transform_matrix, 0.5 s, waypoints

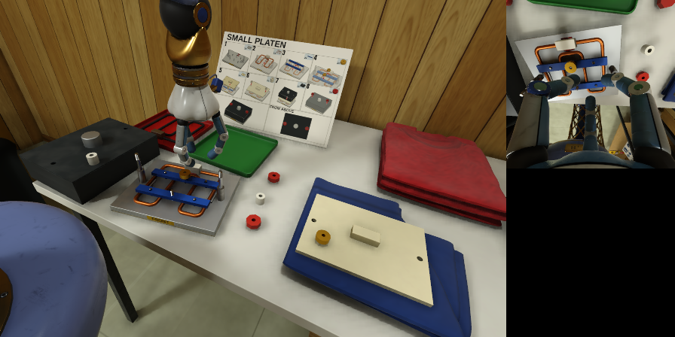R 470 2 118, 1 0 -100, -44 -90 0, 38, tips 0 -27 147, 23 13 147, -23 13 147. Camera 109 -271 416, 74 30 -60, 42 -90 7
matrix: 0.896 -0.443 0.012 0.470 -0.443 -0.897 -0.001 0.002 0.011 -0.004 -1.000 0.118; gripper: 0.038; thumb: 0.000 -0.027 0.147; index: 0.023 0.013 0.147; middle: -0.023 0.013 0.147

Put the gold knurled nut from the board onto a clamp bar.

matrix: 0.960 0.281 0.004 0.458 0.281 -0.960 -0.001 -0.123 0.003 0.002 -1.000 0.121; thumb: 0.000 -0.027 0.146
